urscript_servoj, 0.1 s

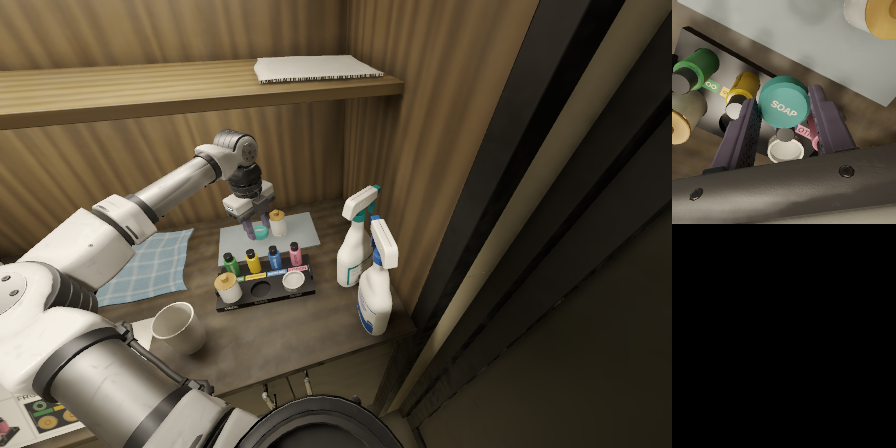R joints -62 100 84 97 80 94 96, 749 112 202, 1 1 -100, 74 -67 1, 41. Torso joints 644. Base. Camera 253 -13 643, 74 -12 -67, -16 -99 0
servoj([-1.0806, 1.7523, 1.4722, 1.6997, 1.3888, 1.6370, 1.6748])
rq_move(160)
set_torso([0.644])
set_base([0.000, 0.000, 0.0000])

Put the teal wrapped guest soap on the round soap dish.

servoj([-1.1205, 1.7488, 1.4384, 1.8340, 1.3644, 1.6423, 1.7397])
rq_move(168)
